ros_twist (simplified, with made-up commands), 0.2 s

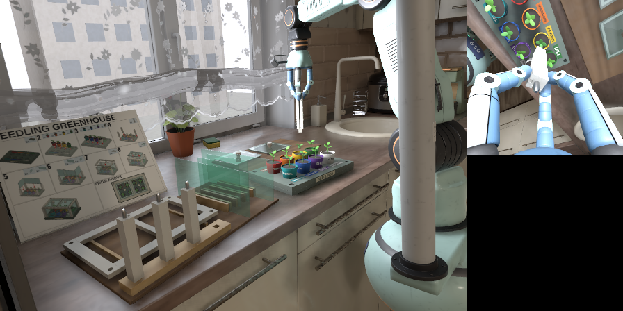R 436 -144 271, 0 -1 -100, 51 -86 0, 14, tips 0 -29 147, 7 4 147, -7 4 147. Base. Camera -236 773 397, 72 -63 -28, -67 -74 -7

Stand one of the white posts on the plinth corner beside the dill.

twist: {linear: {x: 0.037, y: -0.136, z: -0.012}, angular: {x: -0.01, y: -0.04, z: -0.68}}
gripper: {position: 0.000}
thumb: {thumb_x: 0.000, thumb_y: 0.000, thumb_z: 0.000}
index: {index_x: 0.000, index_y: 0.000, index_z: 0.000}
middle: {middle_x: 0.000, middle_y: 0.000, middle_z: 0.000}
cmd_vel: {linear: {x: 0.000, y: 0.000}, angular: {z: 0.00}}
